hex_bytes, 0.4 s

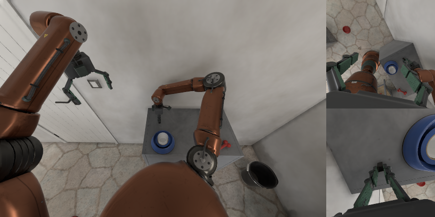R -33 771 538, 0 100 0, 4 0 -100, 20. L -323 356 388, 0 100 0, 72 0 70, 138. Camera 825, 0 76 65, 100 0 0

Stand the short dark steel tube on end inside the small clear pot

800806791800800800FFC800800800800800800000
